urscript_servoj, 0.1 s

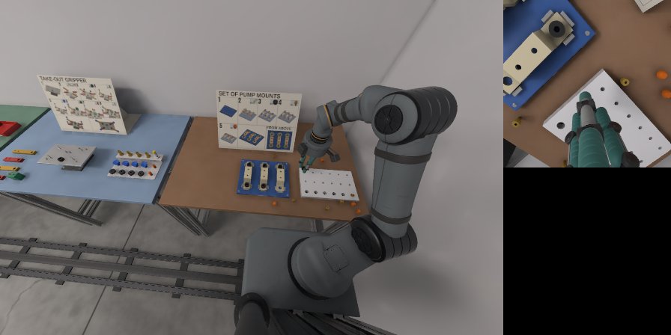R joints 62 -80 26 110 -14 50 -84, 465 -32 944, 2 0 -100, 100 -1 2, 21. Torso joints 764. Base. Head 5 56. Camera 11 175 1586, 56 5 -83, 9 -100 0
servoj([1.0839, -1.4035, 0.4536, 1.9272, -0.2402, 0.8685, -1.4610])
rq_move(213)
set_torso([0.764])
set_base([0.000, 0.000, 0.0000])
set_head([0.0856, 0.9775])

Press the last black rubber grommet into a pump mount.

servoj([1.0944, -1.5686, 0.4171, 1.9628, -0.2324, 0.8802, -1.3185])
rq_move(214)
set_torso([0.765])
